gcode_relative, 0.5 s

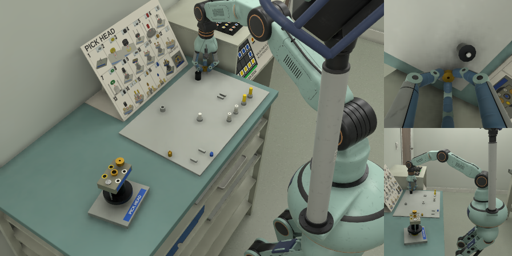R 624 -153 27, -1 0 -100, 97 23 -1, 20, tips 0 -18 147, 16 10 147, -16 9 147. Base. Camera -285 889 1041, 49 -52 -70, -72 -69 1

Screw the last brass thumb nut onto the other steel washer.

G91 G1 X-1.3 Y2.9 Z16.3 A0.0 B0.0 C0.0 S4.4
M100 (thumb) 0.0 4.2 -1.6
M100 (index) -5.0 -2.9 -2.4
M100 (middle) 4.9 -2.0 -2.6
